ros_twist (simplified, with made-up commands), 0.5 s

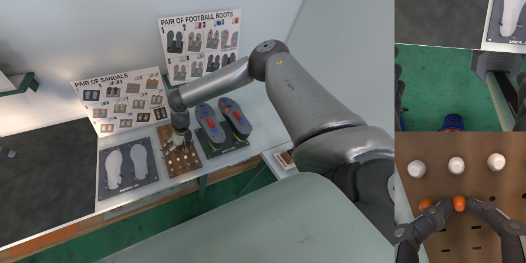R 498 -93 19, 0 3 -100, 0 100 3, 13, tips 0 -17 145, 23 102 129, 0 13 147, -23 102 129. L 453 425 332, 0 0 -100, 0 -100 0, 126, tips 0 76 145, 23 -74 147, 0 -74 147, -23 -74 147. Base. Head -21 53. Camera 123 -25 660, 56 -22 -80, -36 -93 0

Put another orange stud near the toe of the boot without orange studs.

right_twist: {linear: {x: 0.001, y: 0.000, z: 0.045}, angular: {x: 0.00, y: 0.00, z: 0.00}}
right_gripper: {position: 0.000}
right_thumb: {thumb_x: 0.000, thumb_y: 0.013, thumb_z: -0.007}
right_index: {index_x: 0.000, index_y: -0.013, index_z: 0.011}
right_middle: {middle_x: 0.000, middle_y: -0.026, middle_z: -0.012}
right_ring: {ring_x: 0.000, ring_y: -0.016, ring_z: 0.012}
left_twist: {linear: {x: 0.001, y: 0.000, z: 0.000}, angular: {x: 0.00, y: 0.00, z: 0.00}}
left_gripper: {position: 0.126}
left_thumb: {thumb_x: 0.000, thumb_y: 0.000, thumb_z: 0.000}
left_index: {index_x: 0.000, index_y: 0.000, index_z: 0.000}
left_middle: {middle_x: 0.000, middle_y: 0.000, middle_z: 0.000}
left_ring: {ring_x: 0.000, ring_y: 0.000, ring_z: 0.000}
cmd_vel: {linear: {x: 0.000, y: 0.000}, angular: {z: 0.000}}
head: {pan: 0.00, tilt: 0.00}
